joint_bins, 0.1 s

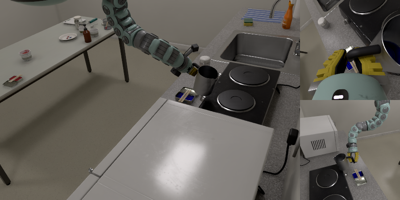R joints 57 -6 -4 25 -139 28 -80, 511 -39 185, 64 37 -67, 33 -92 -19, 11. Torso joints 1002. Camera 124 -983 762, 16 80 -58, 97 -24 -8

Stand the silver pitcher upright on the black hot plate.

122 135 128 122 128 124 121 13 127
